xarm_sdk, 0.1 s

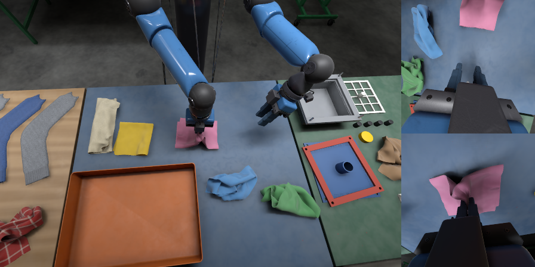R 450 37 58, 0 0 -100, -1 -100 0, 7. L 437 262 141, 19 -34 -92, -98 1 -21, 30. Base. Camera 738 10 704, -39 5 -92, 0 100 6
right.set_servo_cartesian([449.6, 37.1, 57.9, -179.8, -0.2, -0.4])
right.set_gripper_position(60)
left.set_servo_cartesian([436.6, 261.5, 141.4, -167.4, -19.6, -94.6])
left.set_gripper_position(273)
base.move(0.0, 0.0, 0.0)

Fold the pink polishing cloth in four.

right.set_servo_cartesian([449.8, 37.2, 61.1, -179.8, -0.1, -0.4])
right.set_gripper_position(57)
left.set_servo_cartesian([436.3, 261.4, 141.4, -167.4, -19.6, -94.6])
